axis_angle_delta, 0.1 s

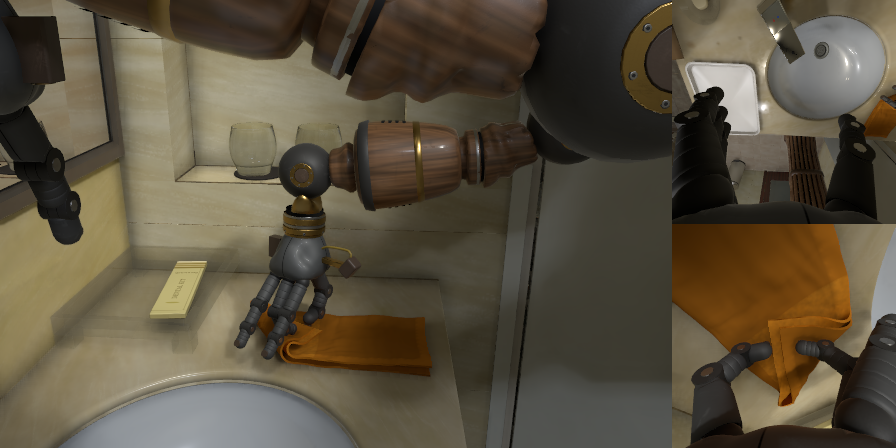R 606 -239 10, 5 9 -99, 47 88 10, 24, tips 0 -22 129, 23 101 131, 0 20 131, -23 102 129. L 700 237 313, 0 0 -100, 0 -100 0, 126, tips 0 76 145, 23 -74 147, 0 -74 147, -23 -74 147. Camera 484 522 445, 8 -94 -33, -100 -9 0

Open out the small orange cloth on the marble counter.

right position: 0.1 0.2 0.1; gripper: 1.7; thumb: 0.0 0.3 0.0; index: 0.0 0.2 -0.2; middle: 0.0 -0.5 0.0; ring: 0.0 0.0 0.1
left position: 0.0 0.0 0.0
